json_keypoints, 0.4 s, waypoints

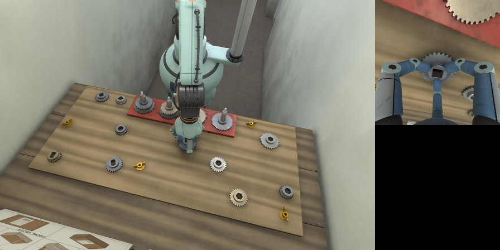R 378 97 32, 0 0 -100, 18 98 0, 29, tips 0 -23 132, 20 11 131, -19 11 131. Base. Camera 805 176 730, -58 -11 -81, -24 97 3
{"arm": {"points": [377.9, 97.0, 151.6, 374.0, 72.9, 31.6, 382.8, 121.2, 31.6], "thumb": [0.0, -22.9, 131.6], "index": [19.9, 11.4, 131.5], "middle": [-18.9, 10.5, 131.5]}, "base": [0.0, 0.0, 0.000]}

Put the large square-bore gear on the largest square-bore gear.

{"arm": {"points": [321.7, 96.9, 235.4, 317.9, 80.7, 115.4, 326.6, 114.1, 115.5], "thumb": [0.0, -9.9, 123.6], "index": [0.9, 0.4, 118.0], "middle": [-0.4, 0.5, 118.0]}, "base": [-0.2, -0.2, 0.000]}
